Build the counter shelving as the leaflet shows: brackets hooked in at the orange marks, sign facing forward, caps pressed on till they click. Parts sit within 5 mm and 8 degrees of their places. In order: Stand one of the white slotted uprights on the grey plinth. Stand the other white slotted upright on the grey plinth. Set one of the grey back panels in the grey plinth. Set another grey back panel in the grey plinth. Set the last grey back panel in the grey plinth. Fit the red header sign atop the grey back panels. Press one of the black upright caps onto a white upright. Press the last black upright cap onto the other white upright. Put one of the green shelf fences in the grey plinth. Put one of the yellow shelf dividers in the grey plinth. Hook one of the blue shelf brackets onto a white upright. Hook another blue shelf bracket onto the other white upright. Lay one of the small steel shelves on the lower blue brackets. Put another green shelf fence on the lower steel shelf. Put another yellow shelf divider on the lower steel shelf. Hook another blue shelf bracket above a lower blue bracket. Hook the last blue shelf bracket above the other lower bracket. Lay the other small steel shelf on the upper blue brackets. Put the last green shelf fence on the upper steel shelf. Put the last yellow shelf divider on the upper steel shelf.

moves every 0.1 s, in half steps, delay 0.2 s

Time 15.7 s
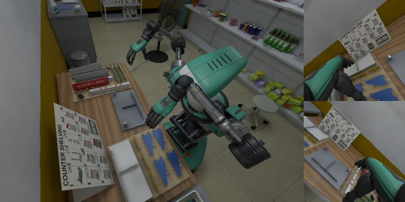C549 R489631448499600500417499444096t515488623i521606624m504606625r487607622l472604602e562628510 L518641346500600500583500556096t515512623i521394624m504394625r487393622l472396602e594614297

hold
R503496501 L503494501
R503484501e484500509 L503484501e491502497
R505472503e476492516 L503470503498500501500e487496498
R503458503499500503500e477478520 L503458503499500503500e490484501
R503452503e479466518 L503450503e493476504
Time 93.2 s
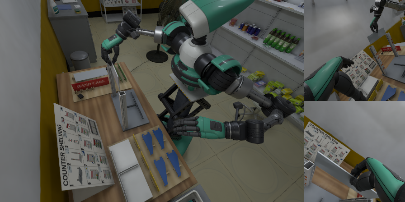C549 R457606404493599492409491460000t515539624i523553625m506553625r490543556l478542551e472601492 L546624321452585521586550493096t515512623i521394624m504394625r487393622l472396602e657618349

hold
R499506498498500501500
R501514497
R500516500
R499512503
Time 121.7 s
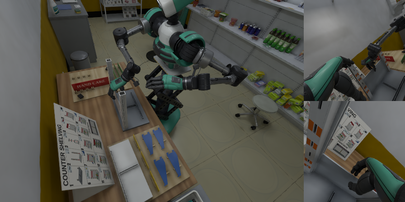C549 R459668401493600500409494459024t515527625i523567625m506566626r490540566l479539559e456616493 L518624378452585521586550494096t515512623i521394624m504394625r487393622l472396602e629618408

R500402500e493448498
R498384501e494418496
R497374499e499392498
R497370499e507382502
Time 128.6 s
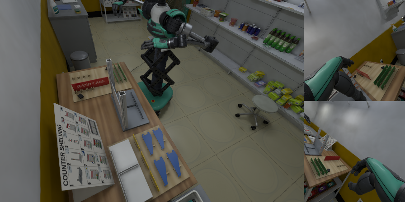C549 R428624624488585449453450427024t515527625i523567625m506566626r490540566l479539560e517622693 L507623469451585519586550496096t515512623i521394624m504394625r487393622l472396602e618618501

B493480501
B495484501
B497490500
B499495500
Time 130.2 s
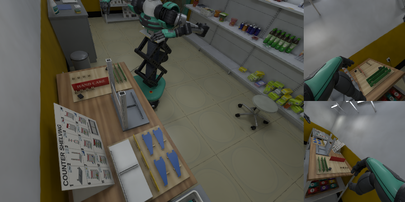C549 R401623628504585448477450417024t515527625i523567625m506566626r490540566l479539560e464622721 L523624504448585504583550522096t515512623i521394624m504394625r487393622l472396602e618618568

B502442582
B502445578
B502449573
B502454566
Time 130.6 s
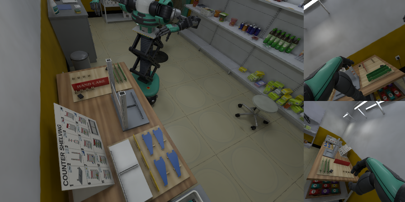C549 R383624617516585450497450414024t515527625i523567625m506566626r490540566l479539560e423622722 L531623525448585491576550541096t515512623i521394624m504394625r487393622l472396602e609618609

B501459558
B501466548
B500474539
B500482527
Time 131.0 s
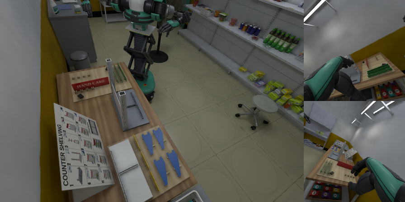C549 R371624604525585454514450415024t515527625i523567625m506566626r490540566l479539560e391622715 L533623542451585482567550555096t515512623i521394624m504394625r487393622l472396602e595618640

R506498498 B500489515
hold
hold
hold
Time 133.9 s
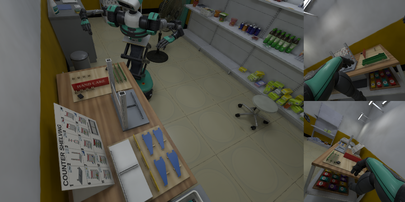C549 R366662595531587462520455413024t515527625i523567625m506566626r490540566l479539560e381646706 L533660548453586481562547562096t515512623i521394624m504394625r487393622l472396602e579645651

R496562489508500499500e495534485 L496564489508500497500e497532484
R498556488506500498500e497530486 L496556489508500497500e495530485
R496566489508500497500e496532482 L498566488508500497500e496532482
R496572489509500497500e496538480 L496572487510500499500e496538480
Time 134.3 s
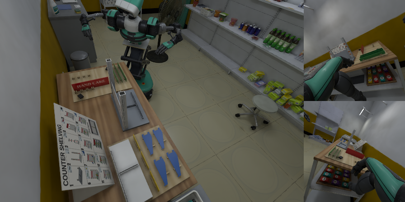C549 R366674593532589467520459411024t515527625i523567625m506566626r490540566l479539560e380653703 L533672546455588486563543565096t515512623i521394624m504394625r487393622l472396602e578652648

R496578487511500496500e493540479 L497580484510500499500e495540478
R498580488511500496500e493540479 L496580487509500497500e494540477
R498574488510500499500e495540478 L498574488509500497500e495538478
R497574491510500499500e496538480 L496572489509500497500e495538478
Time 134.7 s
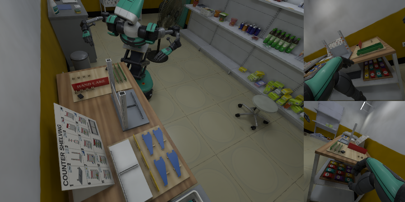C549 R365689591534590472519465408024t515527625i523567625m506566626r490540566l479539560e379660699 L532686543456589492564538567096t515512623i521394624m504394625r487393622l472396602e578659644

R497570491509500497500e496538480 L496572489509500497500e495538478
R497560492508500497500e500538481 L497560491508500497500e492540482
R498542494506500498500e501532485 L500542494506500498500e492532488
R499522498e501518491 L499522498e494518494
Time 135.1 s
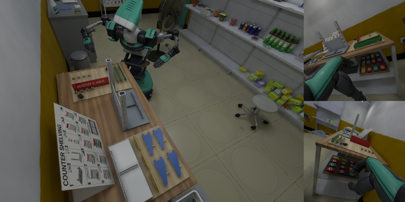C549 R364704589535591479518471406024t515527625i523567625m506566626r490540566l479539560e378668695 L532702541458591498565532570096t515512623i521394624m504394625r487393622l472396602e576667640

hold
hold
hold
hold
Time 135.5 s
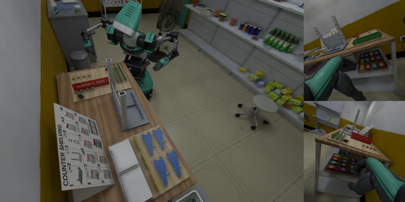C549 R364709588536591481518473405024t515527625i523567625m506566626r490540566l479539560e378672693 L531707540459591500565529570096t515512623i521394624m504394625r487393622l472396602e575671639

hold
R491524503510498505500t500495500i500505500m500505500
R479546507519494513500t500489500i500510500m500511500
R466576511532490519500t500485500i500515500m500515500 L500502500
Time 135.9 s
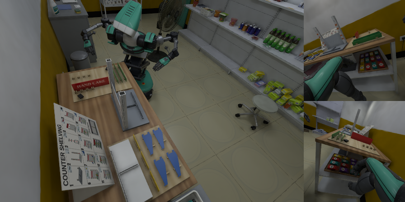C549 R364710588536591481518473405024t515527625i523567625m506566626r490540566l479539560e378672693 L531707540459591500565529570096t515512623i521394624m504394625r487393622l472396602e575671639

R457594516540488525500t500483500i500517500m500517500
R452608520545486527500t500482500i500517500m500517500
R448610522546484531500t500482500i500515500m500517499
R447612524545482534500t500482499i500514500m500517500
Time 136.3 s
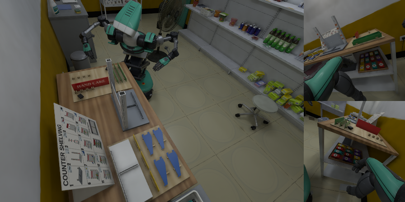C549 R358723591526597502525495403055t515512625i523582626m506582626r490540566l479539560e369665688 L532707540459591500565529570096t515512623i521394624m504394625r487393622l472396602e575671639

R448614526543480534500t500488498i500510499m500513499e431492426
R450614527542476537500i500507498e434508423
R453614528542470537500e437520420
R456616527538466538500m500501500e442532414
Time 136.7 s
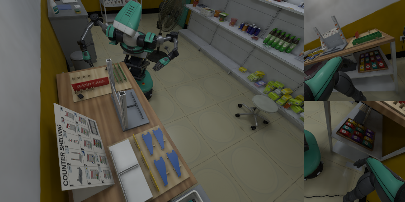C549 R346746596503594534534531411096t515491624i523602625m507604626r490540566l479539560e355660674 L532708540459591500565529570096t515512623i521394624m504394625r487393622l472396602e575671639

R462620525535462537500e448548414
R470622523529456537500
R480624522527452535500
R496626518522446533500
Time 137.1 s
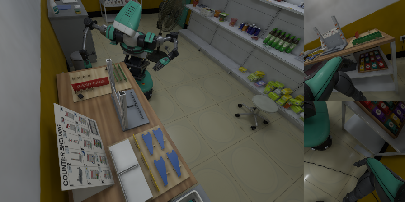C549 R336770602472579555540562432096t515488623i523601626m507606625r490540566l479539560e342666657 L532708540459591500565529570096t515512623i521394624m504394625r487393622l472396602e575671639

R513626515516444528500
R533624510508442523500
R549620509504440518500
R568610509499442511500e518590439
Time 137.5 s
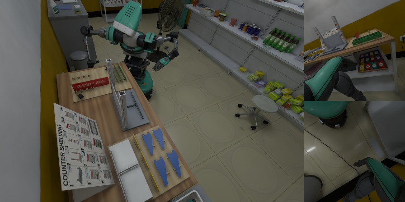C549 R333795606437559551543580459096t515488623i523601626m507606625r490540566l479539560e337682640 L532708540459591500565529570096t515512623i521394624m504394625r487393622l472396602e575671639

R581600509496446506500
R589586506491452499500
R594576511492458494500
R592570509492462494500
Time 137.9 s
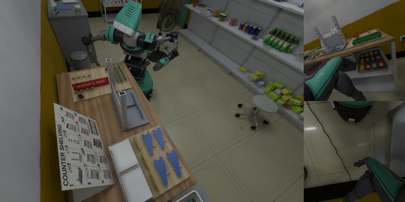C549 R345818606418552523547585477096t515488623i523601626m507606625r490540566l479539560e340700628 L532708540459591500565529570096t515512623i521394624m504394625r487393622l472396602e575671639

R585574509492464494500
R566584508494472496500e554572478
R542594505495482497500e559570476
R519592500497492497500
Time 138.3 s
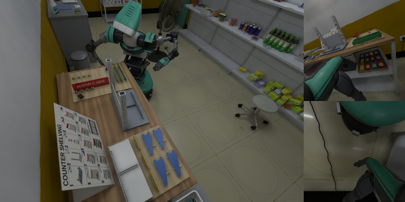C549 R363833607416555497554583487096t515488623i523601626m507606625r490540566l479539560e348715623 L532708540459591500565529570096t515512623i521394624m504394625r487393622l472396602e575671639

R507582502
R501566497
R500550500
R500528500
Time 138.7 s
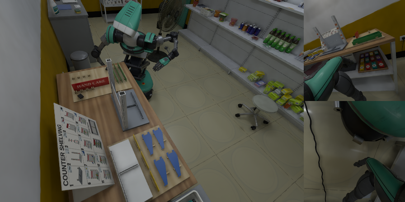C549 R369852607417555489556582489096t515488623i523601626m507607625r490540566l479539560e360729619 L532708540459591500565529570096t515512623i521394624m504394625r487393622l472396602e575671639

hold
hold
hold
hold
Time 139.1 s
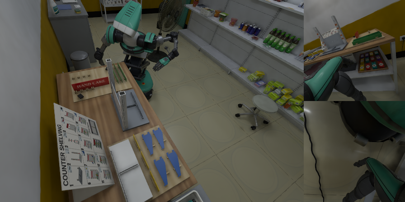C549 R369859607418556489557582489096t515488623i523601626m507606625r490540566l479539560e366733619 L532708540459591500565529570096t515512623i521394624m504394625r487393622l472396602e575671639

Ri499507498m498513497
Ri500507498m498515496
Ri501507498m498515495
Ri501506497m499515493
Ri501506497m500515492
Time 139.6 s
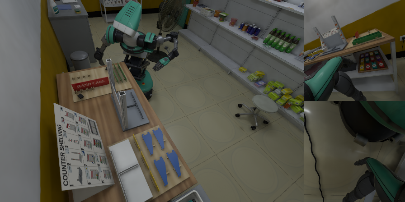C549 R369859607418556489557581489096t515488623i523607624m505619622r490540566l479539560e365733619 L532708540459591500565529570096t515512623i521394624m504394625r487393622l472396602e575671639

Ri501506497m500514492
Rm500510494
Ri500506497m500507496
Ri500506497m500505497
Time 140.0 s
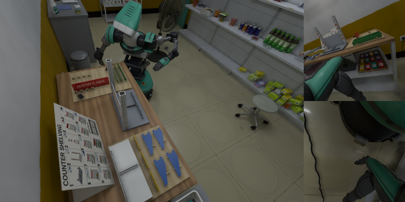C549 R369859607418556489557581489096t515488623i524609623m504637613r490540566l479539560e365733619 L532708540459591500565529570096t515512623i521394624m504394625r487393622l472396602e575671639

Ri500506497m500505497
Ri501506497m500504497
Ri501506497m500504498
Ri501507497m500503498
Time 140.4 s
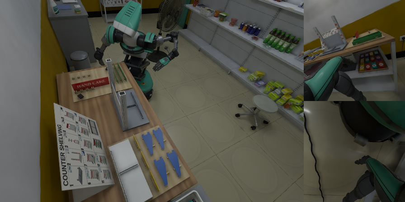C549 R369859607418556489557581489096t515488623i524612622m504645608r490540566l479539560e365733619 L532708540459591500565529570096t515512623i521394624m504394625r487393622l472396602e575671639

Rt517504501i500507496r500499501
Rt546536498i501516489m500502498r499500517l500499504
Rt559567481i502521483m500503497r496527548l497508529
Rt538589461i502521482r493579546l487543544
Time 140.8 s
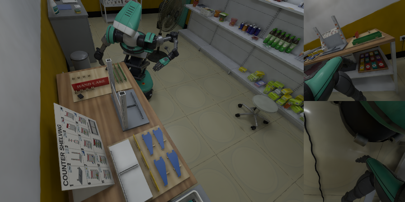C549 R369859607418556489557581489096t525491624i524619618m504648606r490540567l479539560e365733619 L532708540459591500565529570096t515512623i521394624m504394625r487393622l472396602e575671639

Rt498582455m500502498r493597514l478573526
Rm500502499r496575483l484570499
Rt480523488i500503496l495543481
Rt488507498m500501499r500511490l500513490
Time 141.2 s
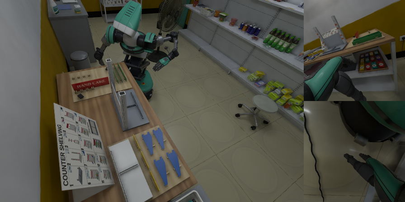C549 R369859607418556489557581489042t573590581i527642599m504651603r483625613l461594603e365733619 L532708540459591500565529570096t515512623i521394624m504394625r487393622l472396602e575671639

Rt494504499l501506494 B500499501
Ri500501498 B502494510
B505485525
Rt501500500i500501498l500502499 B509475543
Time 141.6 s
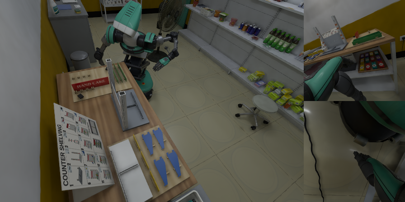C549 R369859607418556489557581490030t556603575i526643598m504653602r482644598l460621587e365733619 L532708541459591500565529570096t515512623i521394624m504394625r487393622l472396602e575671639

B512467556
B515462566
Rt497501500 B516461569
Rt496502500 B515462567
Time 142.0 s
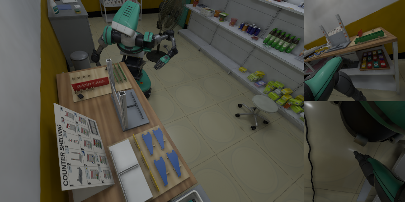C549 R363859593420556479558581497029t557603575i526641600m504653602r482645598l460623585e359733607 L533708548459591495555529578096t515512623i521394624m504394625r487393622l472396602e566671649

Rt497501500 B513467558
Rt501500500 B509474545
Rt501500500 B505485527
Rt501500500 B502493511
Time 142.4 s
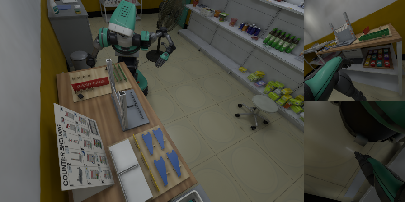C549 R359859573425556465558581507028t554604575i526641600m504653602r482645598l460623585e352733585 L534707558461591487540529587096t515512623i521394624m504394625r487393622l472396602e547671664

Rt501500500 B502497504
B503496505
B504494507
Rt499500500 B504492508
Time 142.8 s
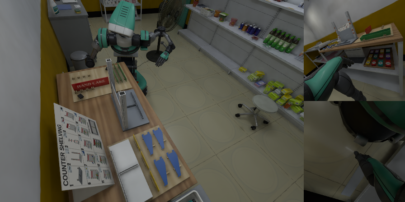C549 R358859569426556462557582509028t556604575i526641600m504653602r482645598l460623585e351733579 L534708561461591486537529588096t515512623i521394624m504394625r487393622l472396602e542671667

B504492509
B504493508
B503495506
B502497504
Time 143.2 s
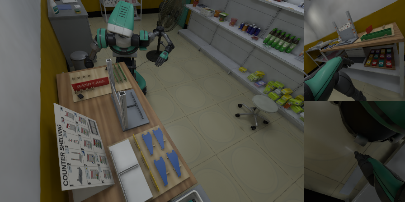C549 R357859565427556460557581511028t555604575i526641600m504653602r482645598l460623585e350733575 L533708561462591485535529589096t515512623i521394624m504394625r487393622l472396602e538671668

hold
hold
hold
hold
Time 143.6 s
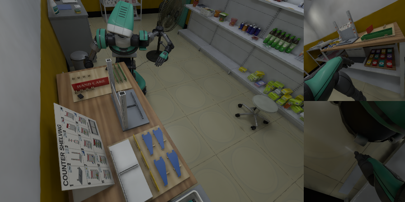C549 R357859563428556460557581511028t555604575i526641600m504653602r482645598l460623585e349733572 L533708561462591485534529589096t515512623i521394624m504394625r487393622l472396602e537671668

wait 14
Rt503494502
Rt505493502
Rt524484503
Rt531479502
Rt529476501
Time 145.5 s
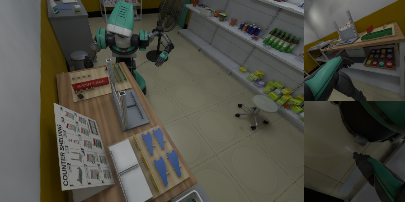C549 R357859563428556460557581511034t559598577i526641600m504653602r482645598l460623585e349733573 L533708561462591485534529589096t515512623i521394624m504394625r487393622l472396602e537671668

Rt520475502
Rt513479503
Rt509485501
Rt506484504
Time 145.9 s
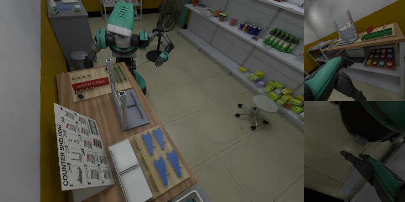C549 R357859563428556460557581511062t594570580i526641600m504653602r482645598l460623585e349733573 L533708561462591485534529589096t515512623i521394624m504394625r487393622l472396602e537671668

Rt504478506
Rt503475507
Rt501472506
Rt498471506
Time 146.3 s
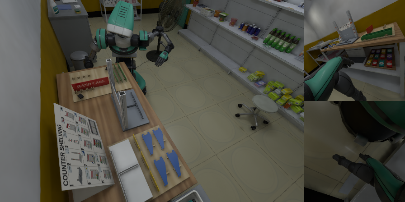C549 R357859563428556460557581511085t601547585i526641600m504653602r482645598l460623585e349733573 L533708561462591485534529589096t515512623i521394624m504394625r487393622l472396602e537671668

Rt497473504
Rt496473502
Rt493478503
Rt490484506
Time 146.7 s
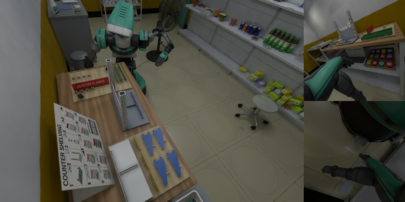C549 R357859563428556460557581511096t599512593i526641600m504653602r482645598l460623585e349733573 L533708561462591485534529589096t515512623i521394624m504394625r487393622l472396602e537671668

Rt488491508
Rt487494509
Rt488496508
Rt488497508
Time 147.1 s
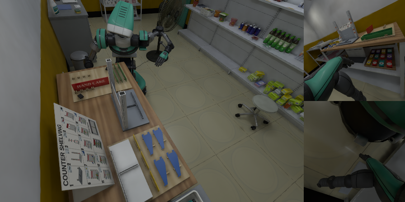C549 R357859563428556460557581511096t587493600i526641600m504653602r482645598l460623585e349733573 L533708561462591485534529589096t515512623i521394624m504394625r487393622l472396602e537671668

Rt484497509
Rt483498509
Rt484498507
Rt485499506
